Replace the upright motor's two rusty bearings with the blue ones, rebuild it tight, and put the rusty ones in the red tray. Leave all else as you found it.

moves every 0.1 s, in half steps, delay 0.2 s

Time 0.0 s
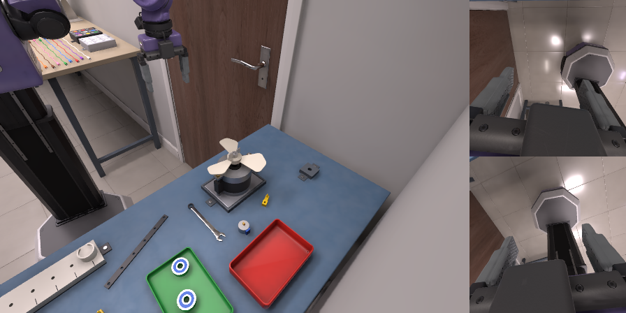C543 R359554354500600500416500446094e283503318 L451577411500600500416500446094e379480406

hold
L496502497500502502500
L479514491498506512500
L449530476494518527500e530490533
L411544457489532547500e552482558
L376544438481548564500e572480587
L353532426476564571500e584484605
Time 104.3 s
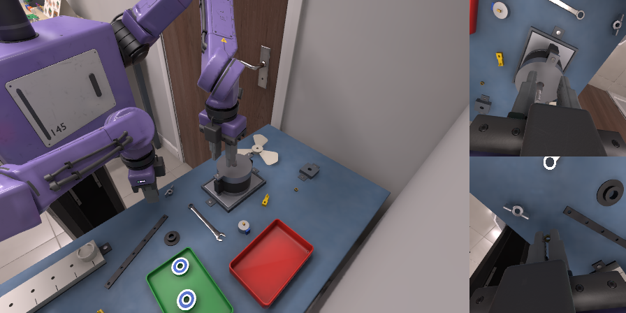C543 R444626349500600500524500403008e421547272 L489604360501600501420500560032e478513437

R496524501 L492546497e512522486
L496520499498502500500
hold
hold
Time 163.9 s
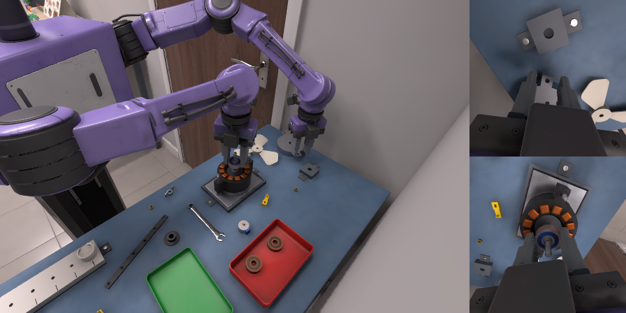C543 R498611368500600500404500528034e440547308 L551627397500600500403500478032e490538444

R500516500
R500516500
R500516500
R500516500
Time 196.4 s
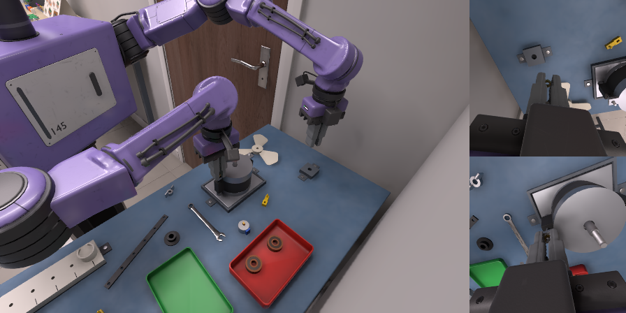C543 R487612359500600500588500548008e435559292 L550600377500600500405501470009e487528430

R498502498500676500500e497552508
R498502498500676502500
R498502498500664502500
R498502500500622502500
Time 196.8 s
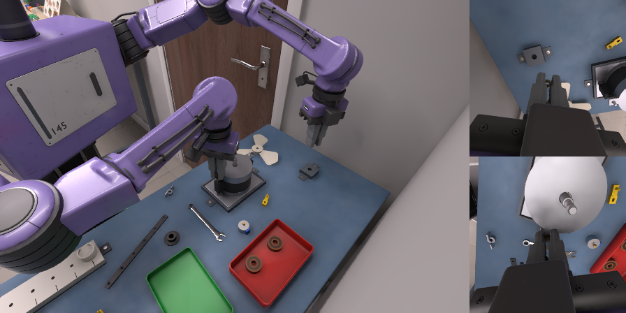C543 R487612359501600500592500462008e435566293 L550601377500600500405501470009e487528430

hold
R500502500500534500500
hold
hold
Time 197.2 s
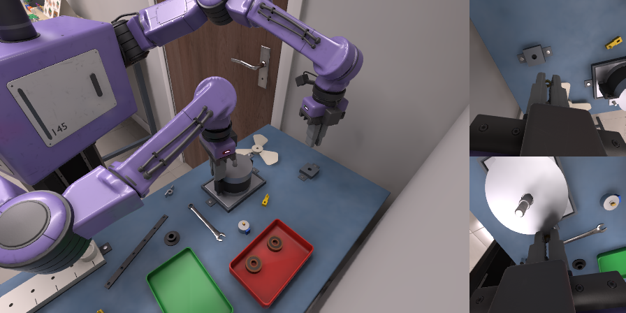C543 R487612359500600500545500411008e435572294 L550600377500600500405501470009e487528430

hold
hold
R500502498500498500511
hold
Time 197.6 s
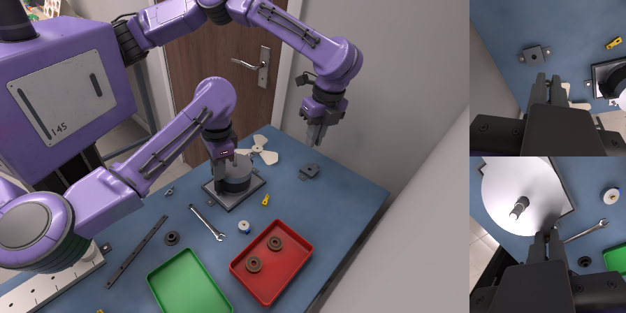C543 R487612359500600500540500408008e435572294 L550600377501600500405501470009e487528430

hold
hold
R498498502500488500500
R498492502500450500500
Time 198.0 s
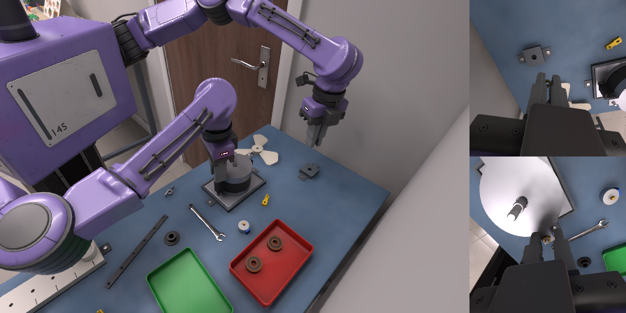C543 R487613358500600500540500408019e434572294 L550601377500600500405501470009e487528430

R500488500500406500500
R500488500500370500500
R500492500500352500500
R500496500502344500500
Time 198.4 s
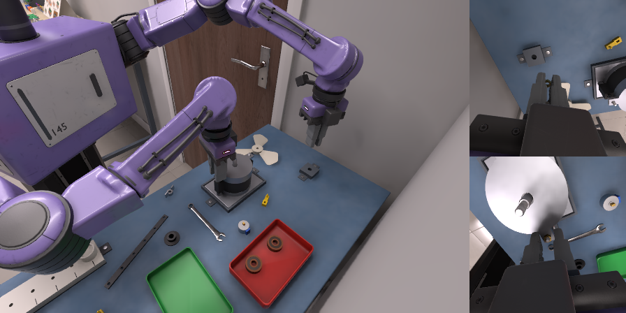C543 R487612358500600500555500417019e435570294 L550601377500600500405501470009e487528430

R500498500502342500500
R500500500500340500500
R500500500500340500500
R500498500500340498500
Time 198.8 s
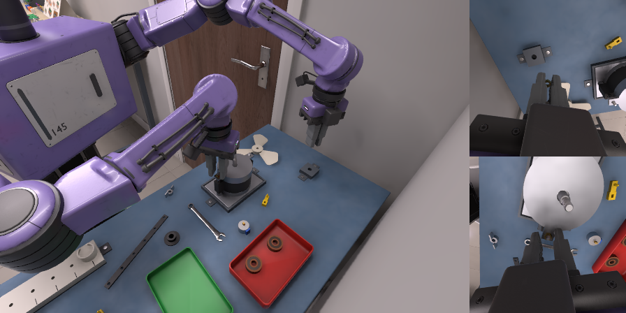C543 R487611358500600500598500478019e435564293 L550601377500600500405501470009e487528430

R500500500500348500500
R500504500500382500500
R500510500500420500500
R500508500500456500500
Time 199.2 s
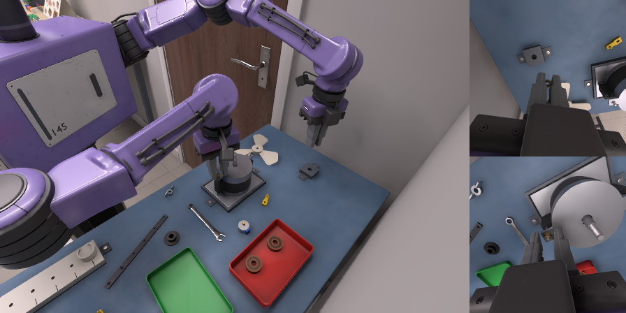C543 R487611358500600500583500555019e435558292 L550601377500600500405501470009e487528430

R500506500
hold
hold
hold
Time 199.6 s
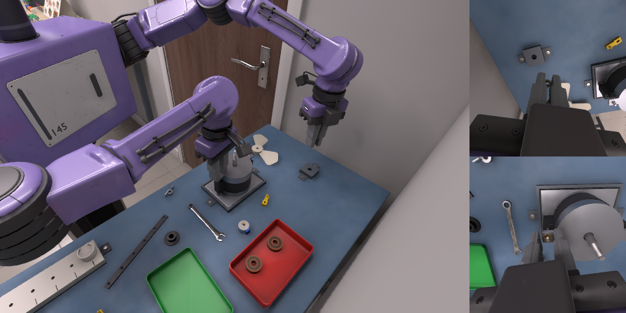C543 R487612358500600500559500580019e435557292 L550601377500600500405501470009e487528430

R500500500502500500480
hold
hold
hold
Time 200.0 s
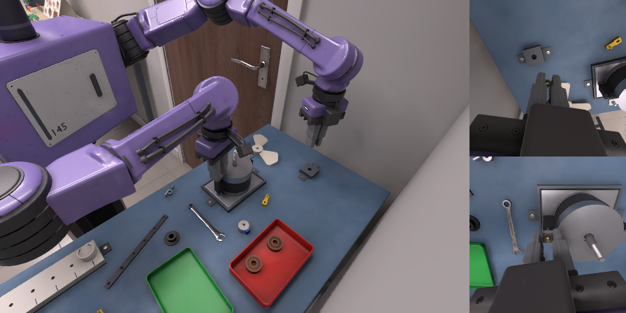C543 R487612358500600500558500581009e435557292 L550601377500600500405501470009e487528430

R500500500500502500500
R500500500500530500500
R500500500500574500500
R500500500500616500500
R500500500500644500500
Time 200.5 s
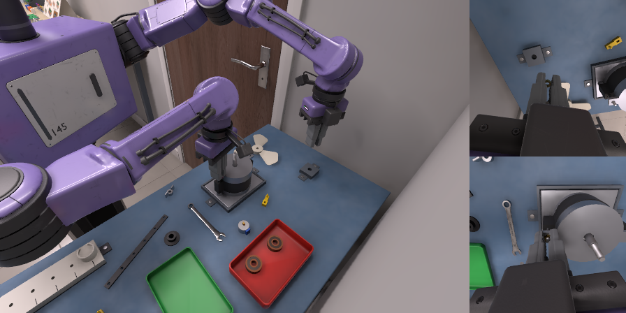C543 R487612358500600500560500580008e435557292 L550600377500600500405501470009e487528430

R500500500500656500500
R500500500500662500500
R498502500500664502500
R500502502500664502500e497546508
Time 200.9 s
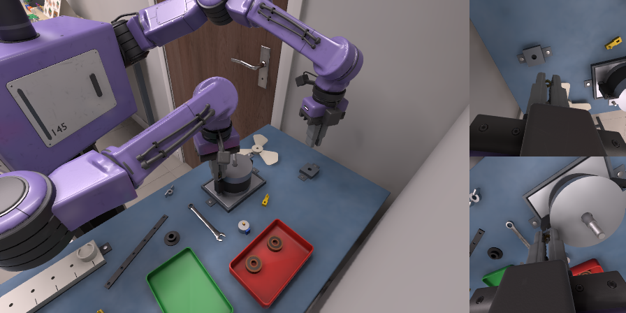C543 R487612358500600500595500530008e435561292 L550601377500600500405501470009e487528430

R500502502500636502500
R500502502500590500500
hold
R500500500502518500500
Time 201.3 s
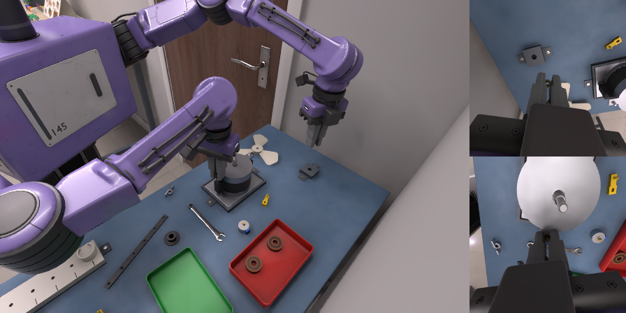C543 R487612358500600500587500451008e435566293 L550600377500600500405501470009e487528430

hold
hold
R500500500500500500526
hold
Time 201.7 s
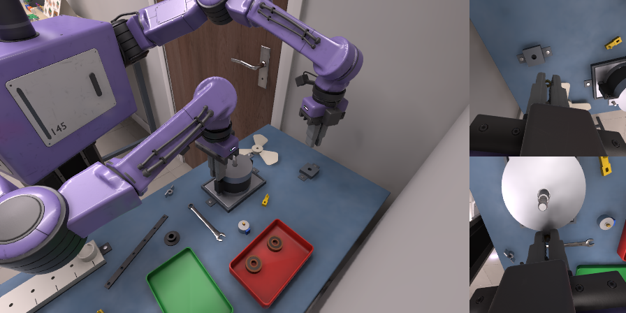C543 R487612358500600500576500435008e435568293 L550601377500600500405501470009e487528430

R500500500500500500500
hold
hold
R498492500 L480498501
R498480500 L447498500500500502500
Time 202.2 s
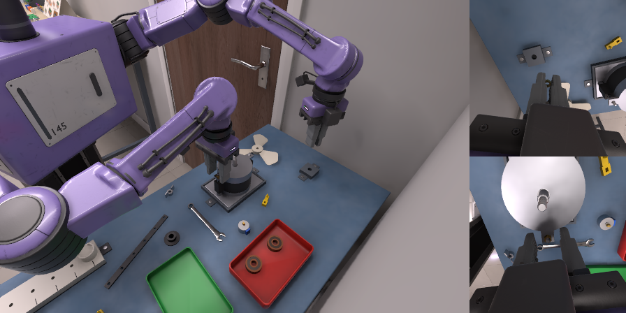C543 R487612358500600500576500434034e435568293 L550601377500600500405501470009e487528430

R488470486500474500500 L405496502
R469470465500436500500 L366496505
R446482440500392500500 L342498505e455430574
R429498419500360500500 L327504507e452436570
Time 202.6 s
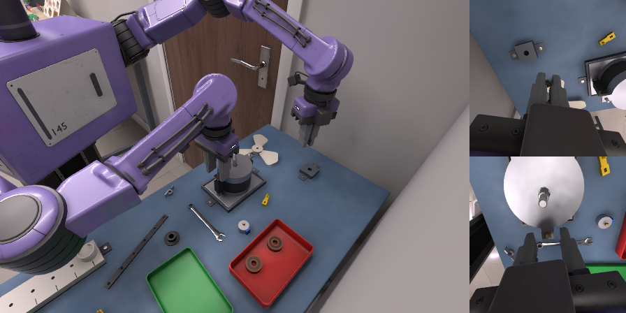C543 R487610358500600500578500438034e435567293 L543600377500600500405500470009e485525433

R421514406500340500500 L338514505e457450557
R415528401500332500500 L358528506
R415538401500328500500 L396538505
R415548403500326500500 L437544503500500502500
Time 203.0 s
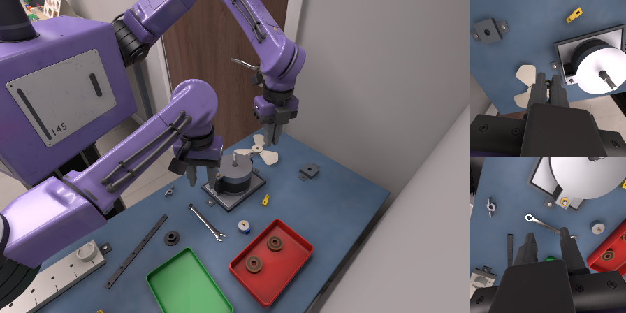C543 R477609347501600500600499500034e429563281 L519601378501600500405501470009e479515443

R422558410500328500500 L469538502
R431572421500332500500
R450578442500364500500
R468580467500410500500
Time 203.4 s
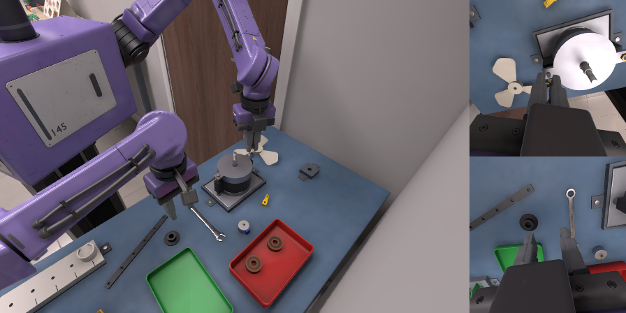C543 R465617332501600501564499577034e416560267 L509607378500600500405500470009e477512445

R484566486 L500502500
R493544495
hold
hold
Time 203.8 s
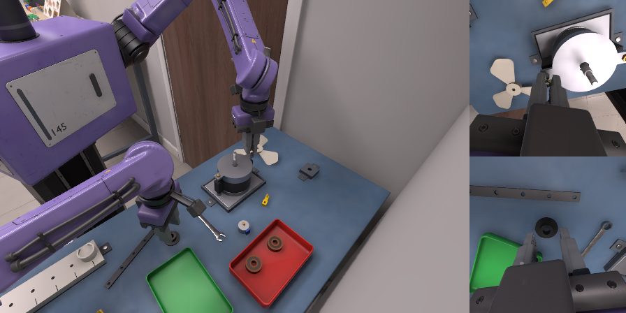C543 R460628327500600501520499598034e408561261 L508608378500600500405500470009e477513445

hold
hold
R500506500 L498504500
R502514500498500500500 L498508502500494500500
R502522500 L498510502500456500500
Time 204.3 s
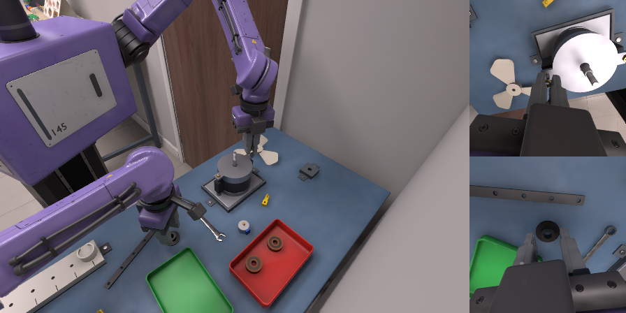C543 R460629327500600501519499598034e408562261 L509608378500600500405500470009e477513445

R500526500 L500508502500414500500e484476471
R500522500 L500504500500376500500e474464458
L500504500500358500500
R500506498 L500502500500350500500
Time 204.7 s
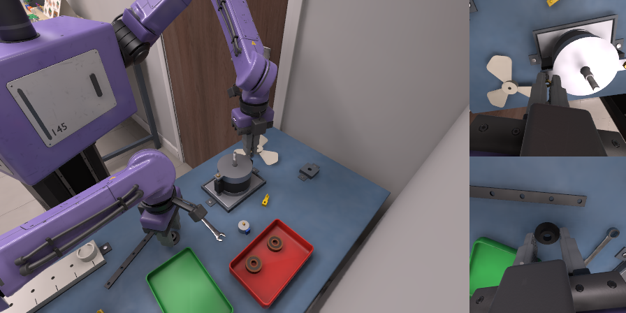C543 R460632327500600500519500598034e409563262 L508609378500600500410500456009e476511443

L502502502500348500500e462458438
Re498506500 L502502502500346500500
L502502502502346500500
L500502502502344500500
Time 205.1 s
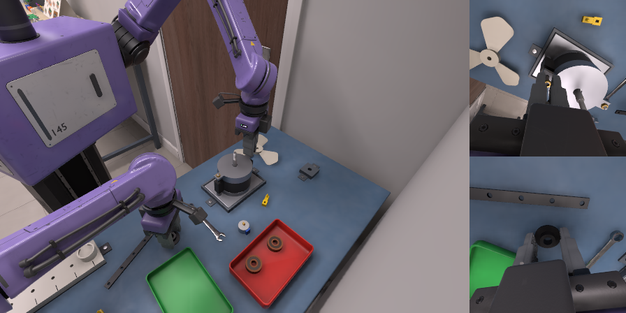C543 R460634327500600500519500598034e409563262 L508610378500600500463500407009e471505435

L500502500502344500500e457476431
L500502500500344498500
L500502500500346498500
L500502502500346498500
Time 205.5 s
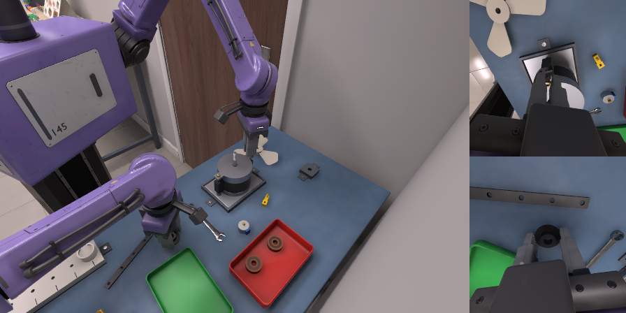C543 R460634326500600500519500598034e408564262 L508610378499600500539501408009e465501425

L500502502500346500500e459494435
L500502500500346500500
L500504500500354500500
L500506500500390500500
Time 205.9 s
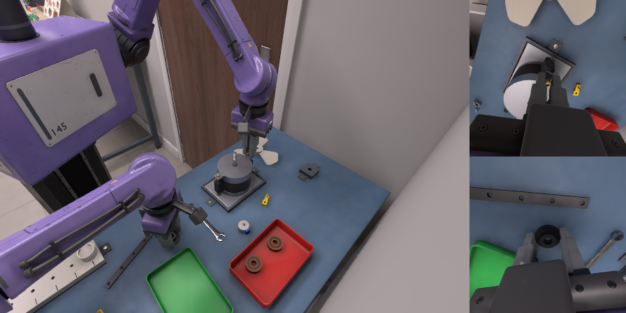C543 R460634327500600500519500598034e408564262 L508611379500600500593500463009e459499415

L500508500500432498500
L500508500
hold
hold
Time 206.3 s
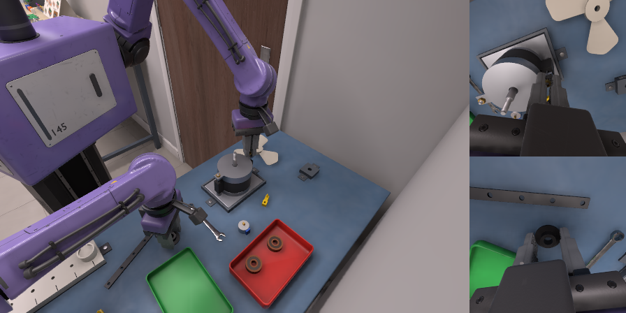C543 R460634326500600500519500598034e408564262 L508611379500600500597500525009e454499407

hold
hold
R500500500500500500465
hold
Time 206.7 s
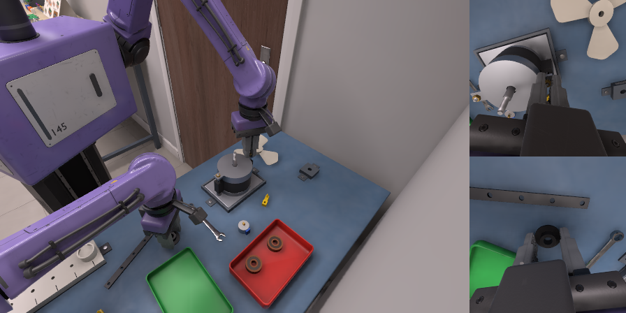C543 R460634327500600500519500598034e408564262 L508612379500600500595500530009e454499406

hold
hold
R500494500 L500502500500526500500
R500486500 L500504500500574500500
R498460498 L500504500500620500500e539500554
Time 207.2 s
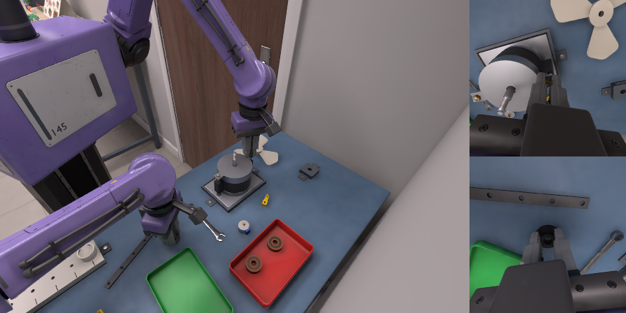C543 R460634327500600500519500598020e408564262 L508612379500600500595500530009e454499406

R497426495 L500504500500652500500
R491390491 L500504498500668502500
R486364484 L500504498500674502500
R479350477500500502500 L500504498500676502500
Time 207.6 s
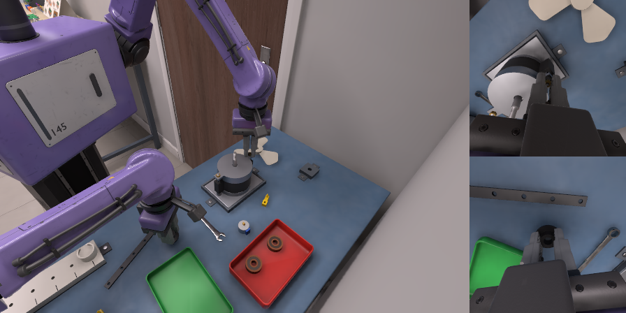C543 R460629326501600500519500598020e408562261 L508612379501600500599499486009e457499411

R474344470 L500504498500676502500e555524581
R470352469 L498504498500676502500
R470368469 L498504498500676502500
R475400476502502502500 L498504500500676502500e553542580
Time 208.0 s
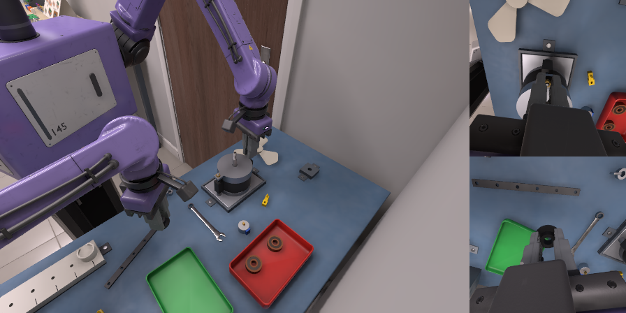C543 R458609323501600500519500598020e404552259 L509612378500600500553500415009e464501422

R484436484 L498504500500676502500
L498504500500676502500
L498504500500676502500e546556571
L498504500500676502500
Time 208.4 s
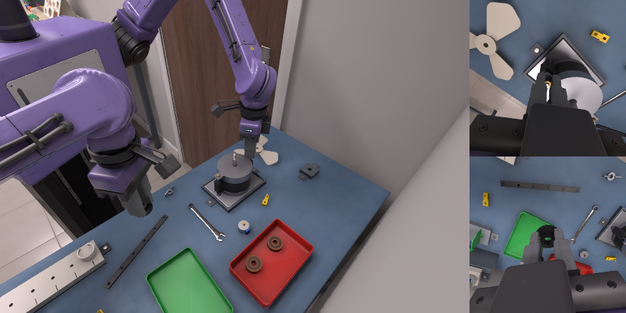C543 R454592320500600500520500598020e398544257 L509612378500600500468500405009e472506433

L498504502500676502500e541564563
L498504502500676500500
L498504502500676500500
L498504502500676500500e530562547
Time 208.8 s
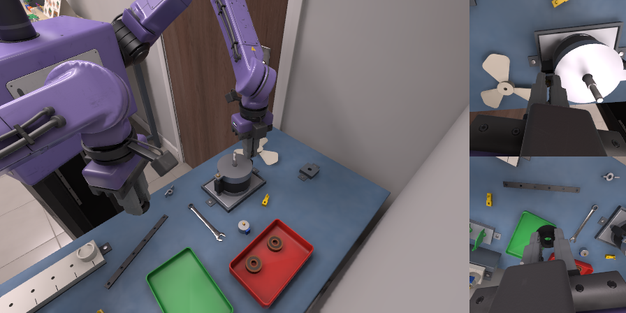C543 R454590319500600501520500598020e397543257 L508612378500600500406500465009e478513442

L500504502500676500500
L500504502500676500500
L500504502500676500500e519560533
L500504502500676500500
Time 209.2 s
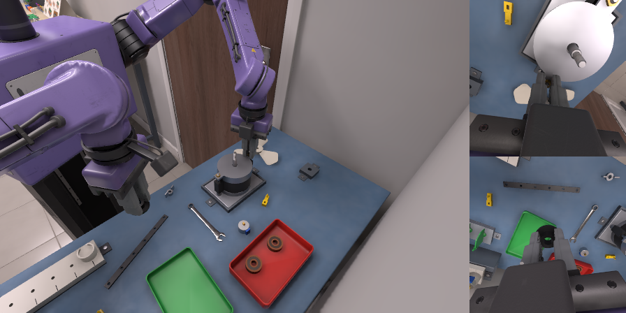C543 R454590319500600501520500598020e397543257 L508612378500600500413500550009e482522450

L502504502500676500500
L502504502500676500500e515554524
L502504502500676500500
L502504502500676500500
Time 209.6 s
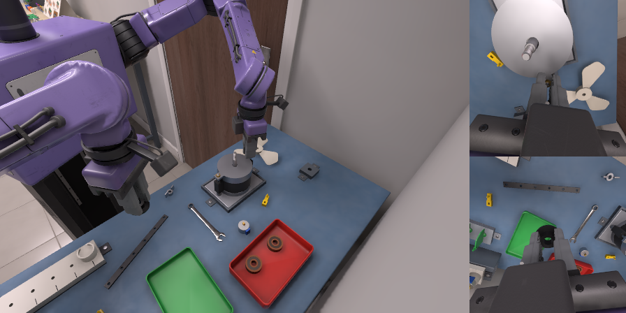C543 R453591319500600501520500598020e397543257 L508612378500600500484500599009e485530454

L502504500500676500500e510548516
L502504500500676500500
L502504500500676500500
L502504500500648500500
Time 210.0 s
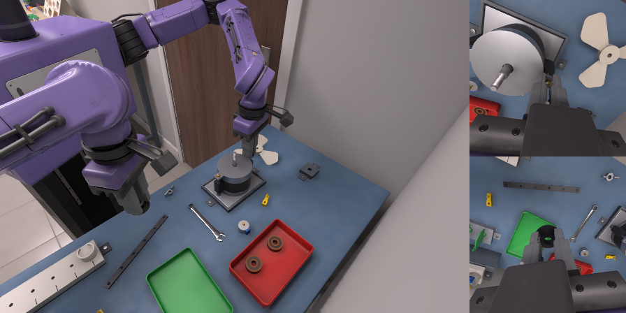C543 R453590319500600500520500598020e397543257 L508612379500600500566500575009e486536457

L502504500500602500500
Le504522503
hold
hold
